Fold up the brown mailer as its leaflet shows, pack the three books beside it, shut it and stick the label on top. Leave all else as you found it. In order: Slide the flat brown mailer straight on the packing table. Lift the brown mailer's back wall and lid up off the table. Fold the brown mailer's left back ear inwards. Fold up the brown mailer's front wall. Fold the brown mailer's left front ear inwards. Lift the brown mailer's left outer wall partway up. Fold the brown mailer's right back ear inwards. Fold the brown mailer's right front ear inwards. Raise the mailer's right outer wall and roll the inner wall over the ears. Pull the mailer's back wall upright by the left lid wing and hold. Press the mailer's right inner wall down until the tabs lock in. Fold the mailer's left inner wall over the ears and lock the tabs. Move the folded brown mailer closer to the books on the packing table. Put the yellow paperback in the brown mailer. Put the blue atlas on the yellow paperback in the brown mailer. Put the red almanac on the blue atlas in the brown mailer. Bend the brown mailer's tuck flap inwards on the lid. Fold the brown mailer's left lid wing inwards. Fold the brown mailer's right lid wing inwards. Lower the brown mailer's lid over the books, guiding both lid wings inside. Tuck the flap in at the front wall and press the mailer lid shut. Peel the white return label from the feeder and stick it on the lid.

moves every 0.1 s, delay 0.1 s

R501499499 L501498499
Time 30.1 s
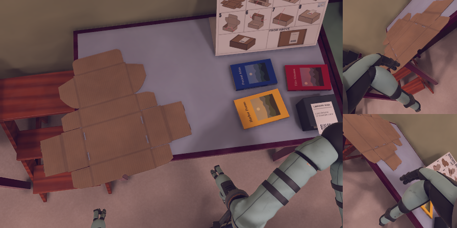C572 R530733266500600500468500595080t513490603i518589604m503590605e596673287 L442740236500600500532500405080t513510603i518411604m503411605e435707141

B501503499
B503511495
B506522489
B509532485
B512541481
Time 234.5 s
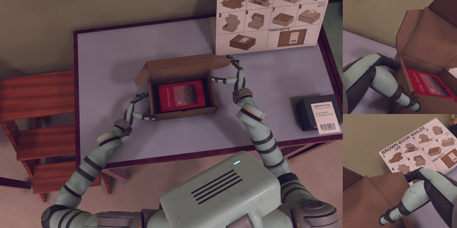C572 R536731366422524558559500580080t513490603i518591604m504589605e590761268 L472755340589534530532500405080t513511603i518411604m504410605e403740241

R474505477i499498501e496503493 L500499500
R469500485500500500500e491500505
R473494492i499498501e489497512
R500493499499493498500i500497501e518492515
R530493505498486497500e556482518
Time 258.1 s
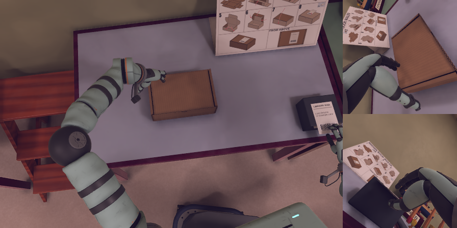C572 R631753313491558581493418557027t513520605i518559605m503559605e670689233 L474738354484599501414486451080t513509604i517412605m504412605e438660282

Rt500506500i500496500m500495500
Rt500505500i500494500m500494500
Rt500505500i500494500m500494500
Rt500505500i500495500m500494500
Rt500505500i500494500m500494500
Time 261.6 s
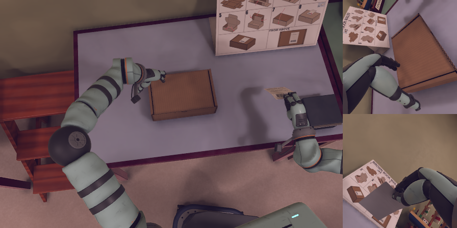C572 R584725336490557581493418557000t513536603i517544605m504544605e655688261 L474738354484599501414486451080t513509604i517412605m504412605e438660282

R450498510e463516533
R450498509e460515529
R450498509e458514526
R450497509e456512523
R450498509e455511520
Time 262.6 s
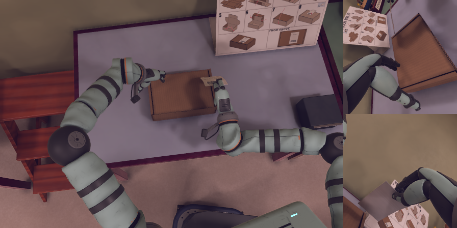C572 R527726348490557581493418557000t513536603i517544605m504544605e608701287 L474738354484599501414486451080t513509604i517412605m504412605e438660282

R451498510e448499499
R454498509e451499496
R473497505
R493497501
hold
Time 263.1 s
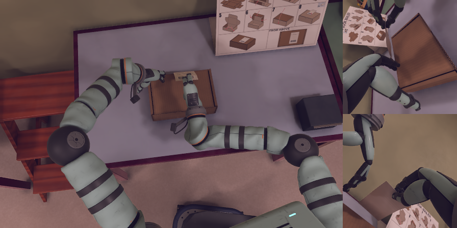C572 R505726352491557581493418557000t513536603i517544605m504544605e583701286 L474739354484599501414486451080t513509604i517412605m504412605e438660282

R503498499
hold
hold
hold
R502499499
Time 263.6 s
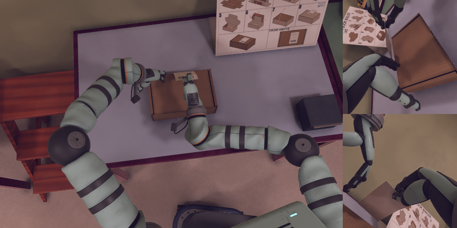C572 R505725353490557581493418557000t513536603i517544605m504544605e583701286 L474738354484599501414486451080t513509604i517412605m504412605e438660282

hold
R502498499
Rt503511496i500491496
hold
R501502497500499499500
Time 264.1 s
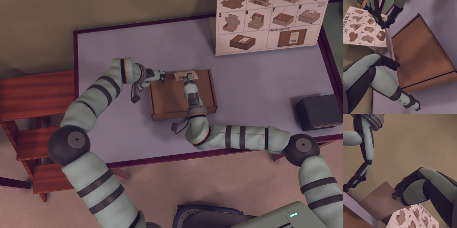C572 R506726353490557581493418557000t514536603i518544605m504544605e583701287 L474738354484599501414486451080t513509604i517412605m504412605e438660282

R502510493500498497500
R502514493500498497500
R502513496
R502512495
R502513490t501512495i498492496
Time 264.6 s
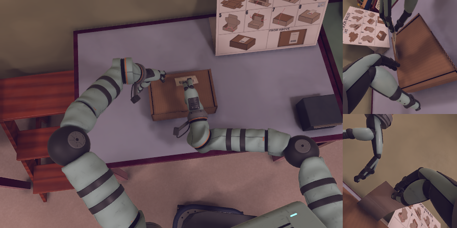C572 R506731351490557581489418557000t514535604i519544605m504544605e584704286 L474738354484599501414486451080t513509604i517412605m504412605e438660282

R502513488m499495497e499508497
R502513488e499508497
R502513488e499510497 L507500500
R502514489i499491496m500497498e499511497 L518504502
R502514491e499510496 L527506503
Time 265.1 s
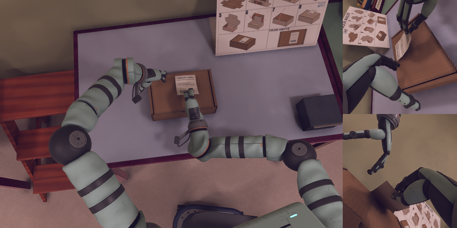C572 R507740345490558581489418557000t513536603i517544604m503543604e584710285 L476739354484599501414486451080t513509604i517412605m504412605e438660282

R502514492e498510496 L529506503
R502511493 L528506503
L528507503
L524507503
L516507502
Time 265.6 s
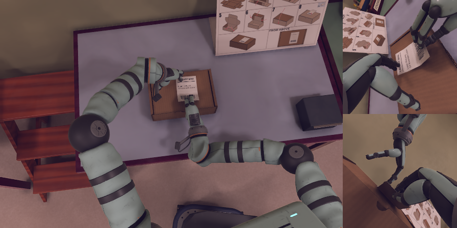C572 R507746342490558581489418557000t513536603i517544604m503544604e584714283 L491744357484599500414486451080t513509604i517412605m504412605e448662289

R501498498 L509508501
L504509500
L501507499
hold
hold
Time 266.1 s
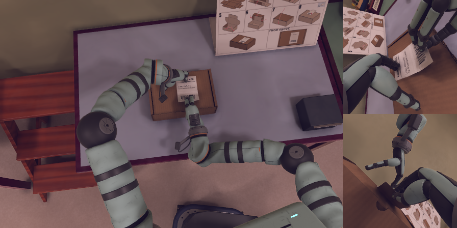C572 R507746342490558581489418557000t513536603i517544604m503544604e584714283 L495748358484599501414487451080t513509604i517412605m504413605e451665292

Lm499499500
hold
Rt501506498i500495498m500498499
Rt501500500i500499500m500499500
Rt500499500i500501500m500501500
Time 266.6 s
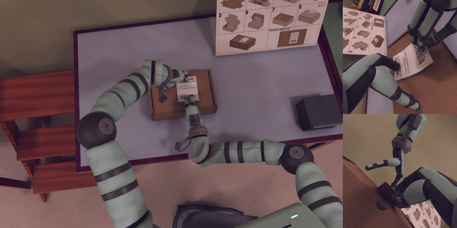C572 R507746342490558581489418557000t513536603i517544604m503544604e584714283 L495748358485599502414487451080t513509604i517412605m504413605e451665292

Rt500498500i500502500m500502500 Lm499498501
Rt500498500i500503500m500503500
Rt500497500i500503500m500504500
Rt500491500i500507500m500508500
Rt500490501i501506501m500507501 Lm500498501
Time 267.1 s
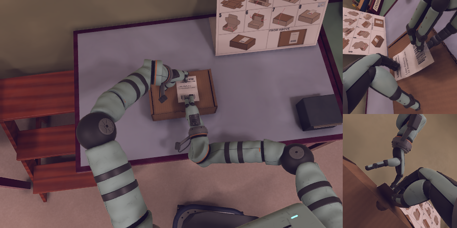C572 R507746342490558581489418557003t513532604i517548604m503548604e584714283 L495748358485599502414488451080t513509604i517412605m503413605e451665292

Rt499490500i501505501
Rt499492500i501503501m501503501
Lm499497500
Ri500501500
Rt499499500
